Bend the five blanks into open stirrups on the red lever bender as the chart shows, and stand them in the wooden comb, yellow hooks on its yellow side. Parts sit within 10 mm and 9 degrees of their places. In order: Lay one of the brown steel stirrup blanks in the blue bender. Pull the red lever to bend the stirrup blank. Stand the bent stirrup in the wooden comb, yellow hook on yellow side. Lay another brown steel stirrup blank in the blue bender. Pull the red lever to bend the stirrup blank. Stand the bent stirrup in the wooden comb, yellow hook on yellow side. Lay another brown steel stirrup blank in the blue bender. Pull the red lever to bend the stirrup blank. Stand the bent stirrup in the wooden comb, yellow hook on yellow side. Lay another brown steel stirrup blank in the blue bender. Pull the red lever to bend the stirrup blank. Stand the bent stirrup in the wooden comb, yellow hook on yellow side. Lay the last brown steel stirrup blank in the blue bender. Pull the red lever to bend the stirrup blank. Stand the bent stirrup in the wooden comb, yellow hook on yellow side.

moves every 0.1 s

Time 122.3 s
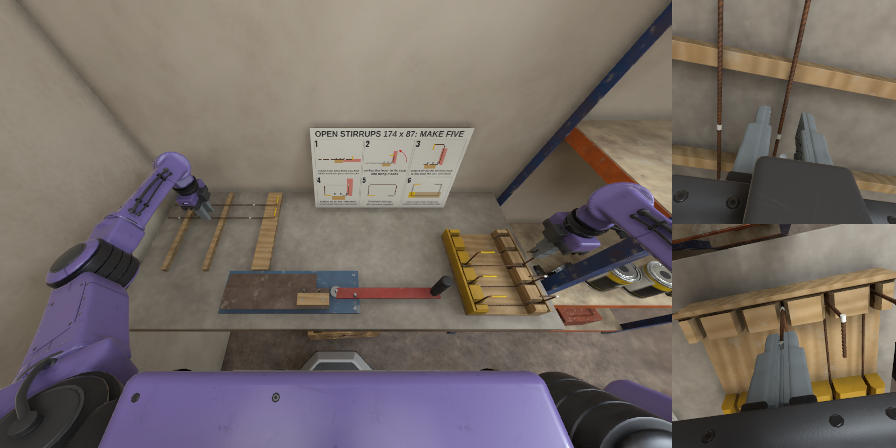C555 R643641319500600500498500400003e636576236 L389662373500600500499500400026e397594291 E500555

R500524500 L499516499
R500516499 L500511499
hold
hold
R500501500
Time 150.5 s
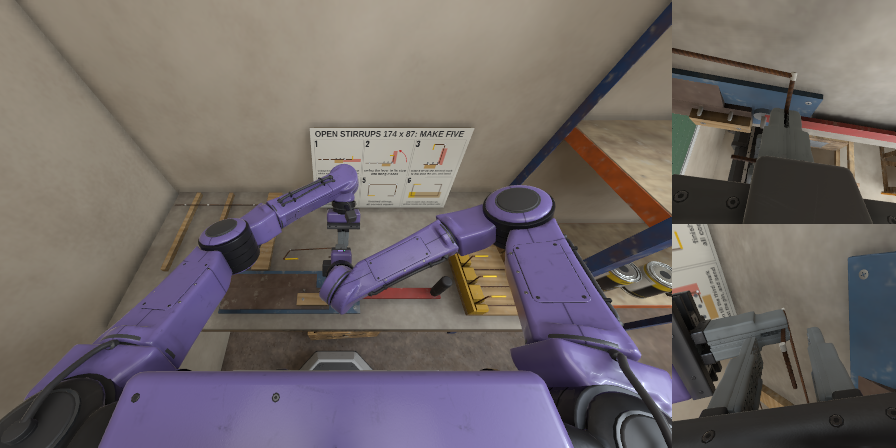C555 R506649326501570572499572430041e580578305 L508655330499581441600500498003e451597304 E500555

R500500499500500500460
R500500500500500500460
R500500500500500500461
hold
hold
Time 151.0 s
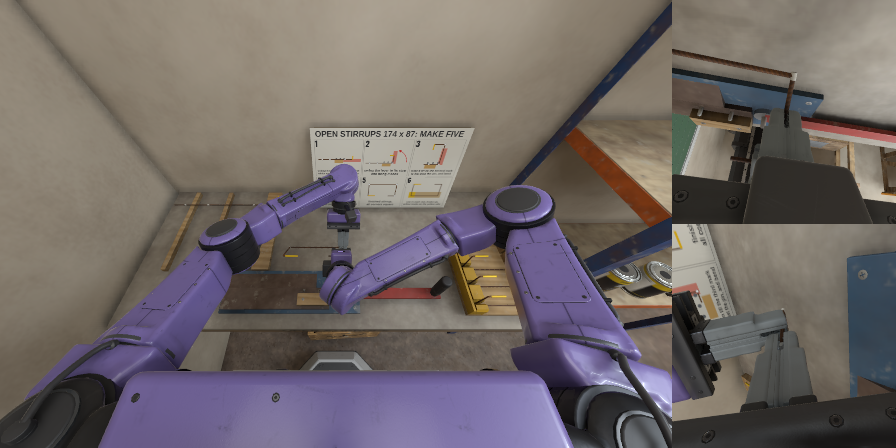C555 R506650326501570572499572430003e581578305 L508655330498581441600500498003e451597304 E500555

hold
L501500499500500500523
hold
hold
L500500500
L499496504501501500500
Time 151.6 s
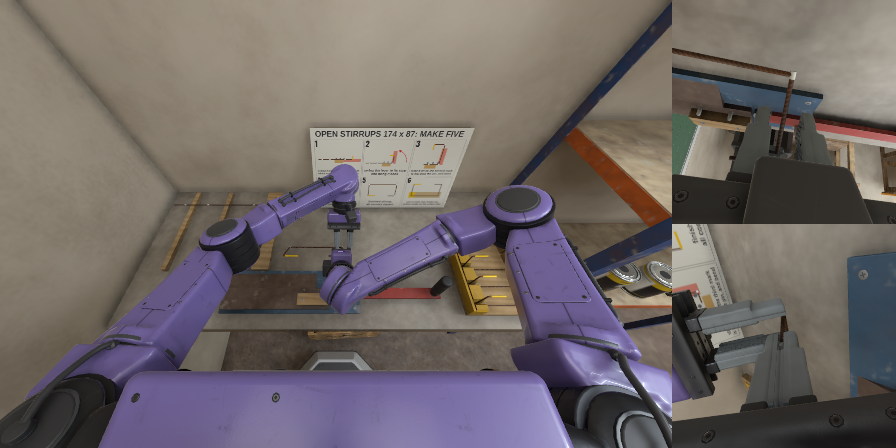C555 R506650326501570572499572430003e581578305 L509655330498581441600500498026e451597304 E500555

L499489510504503499500
R506499501499500500500e509500498 L494483517509506498500
R516497502496500500500e522495495 L484480524514510497500
R532494504491500500500e541488488 L470484526518513497500
R549490506487500500500e559479479 L455491526520515497500
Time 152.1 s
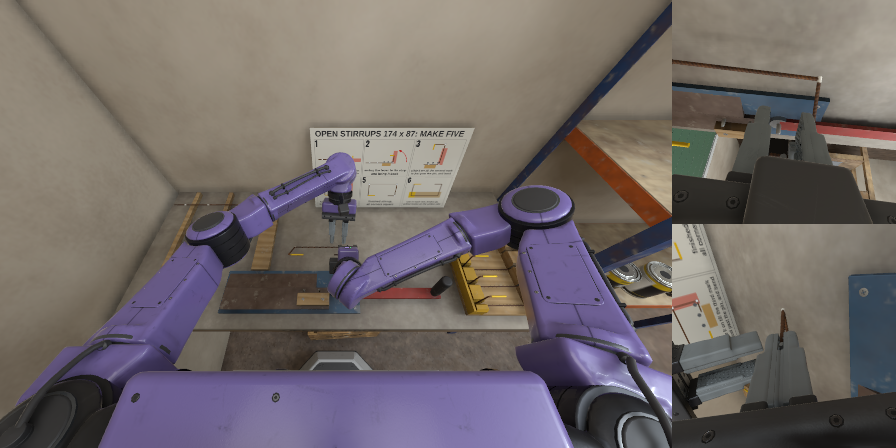C555 R512649326501574568499568426003e586577304 L503649338495589454599498487026e446594306 E500555

R561487507483500500500e572475467 L445499523520516497500
R568486507481500500500e576478456 L439504521520516496500e436513489
R570485507480501501500e573481448 L437505521520516496500e437515484
R571485507480501501500e565486443 L436505521521515496500e439516479
R571484508480501501500e556489442 L436505521521515497500e442516474
